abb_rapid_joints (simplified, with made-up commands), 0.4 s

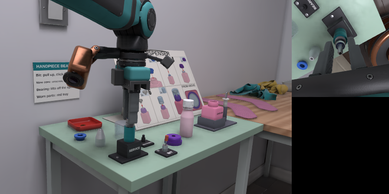R joints -3 4 95 0 80 -137, 702 36 101, 0 0 -100, -64 -77 0, 26. Camera 176 -261 267, 88 43 -19, 45 -89 5
MoveAbsJ [-3.2,4.4,94.9,0.0,80.4,-136.8], v10, fine, tool0;
g_MoveTo 25.7;

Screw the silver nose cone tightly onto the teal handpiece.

MoveAbsJ [-3.8,4.4,91.3,0.0,84.1,-137.0], v80, fine, tool0;
